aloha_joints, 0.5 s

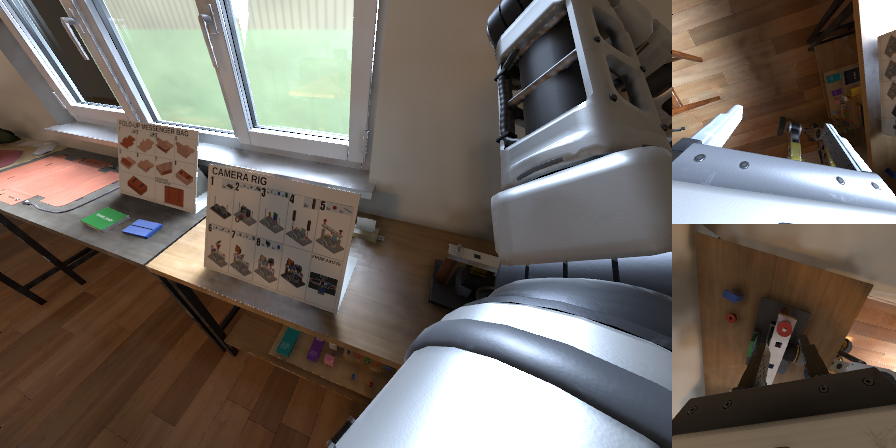R joints -49 139 -99 108 -115 -64 158, 7 -596 224, 1 0 -100, -84 55 -1, 41. L joints 137 64 -118 116 -73 89 48, 392 281 337, 15 0 -99, 0 -100 0, 110. Torso joints 417. Base. Head -40 41. Camera 104 -54 538, 58 -48 -66, -64 -76 0
[2.387, 1.121, -2.063, 2.029, -1.270, 1.557, 0.835, 1.00, -0.859, 2.433, -1.722, 1.880, -2.004, -1.118, 2.765, 0.37, 0.417, 0.000, 0.000, 0.000, -0.700, 0.720]

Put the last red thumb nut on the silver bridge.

[2.387, 1.122, -2.063, 2.029, -1.270, 1.557, 0.834, 1.00, -0.856, 2.442, -1.743, 1.873, -2.018, -1.142, 2.772, 0.37, 0.417, 0.000, 0.000, 0.000, -0.700, 0.720]
